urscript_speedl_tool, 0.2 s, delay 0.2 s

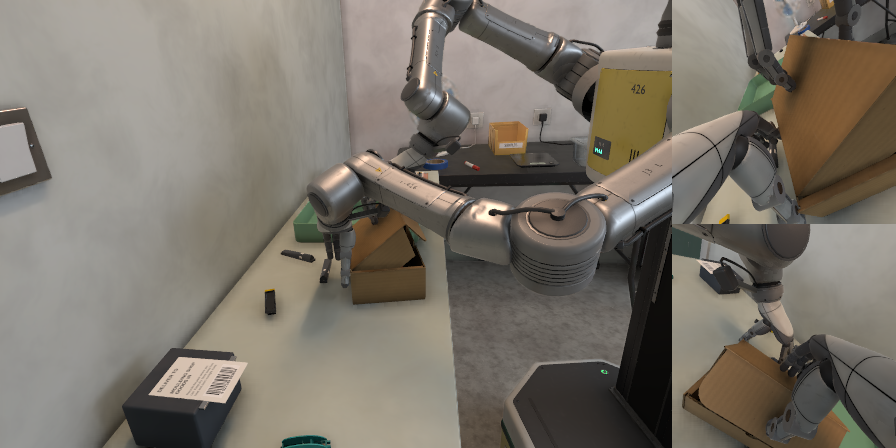R 98 331 833, -3 100 0, -100 -3 0, 71, tips 11 6 133, 25 93 135, 6 93 135, -11 93 131. L -16 418 779, 0 100 0, 9 0 -100, 104, tips 9 10 133, 24 -113 135, 7 -112 135, -11 -113 132. Base. Camera 1257, -3 38 93, 100 9 0

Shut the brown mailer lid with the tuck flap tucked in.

speedl(in_tool([0.000, -0.008, 0.059, -0.16, -0.01, -0.01]), a=5) # right
rq_move(119) # right
set_thumb([-0.001, 0.008, 0.002]) # right
set_index([0.000, 0.000, 0.000]) # right
set_middle([0.000, 0.000, 0.000]) # right
set_ring([0.000, 0.000, 0.000]) # right
speedl(in_tool([0.000, 0.000, 0.000, 0.00, 0.00, 0.00]), a=5) # left
rq_move(0) # left
set_thumb([0.000, 0.000, 0.000]) # left
set_index([0.006, -0.003, -0.003]) # left
set_middle([0.000, 0.000, 0.000]) # left
set_ring([0.000, 0.000, 0.000]) # left
set_base([0.000, 0.000, 0.00])
